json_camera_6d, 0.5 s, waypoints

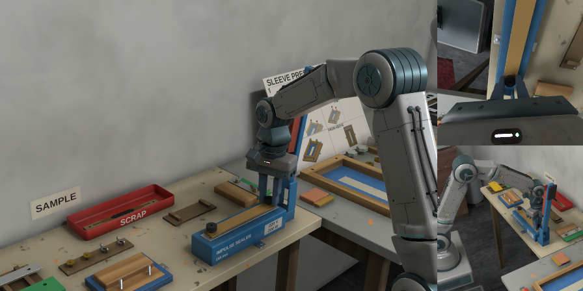R 122 128 1336, -3 91 40, -86 -23 46, 23. Camera 727, 3 -92 -40
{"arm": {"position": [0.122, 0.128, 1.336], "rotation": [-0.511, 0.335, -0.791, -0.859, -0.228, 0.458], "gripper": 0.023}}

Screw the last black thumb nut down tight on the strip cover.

{"arm": {"position": [0.123, 0.127, 1.335], "rotation": [-0.751, 0.249, -0.612, -0.659, -0.327, 0.677], "gripper": 0.000}}
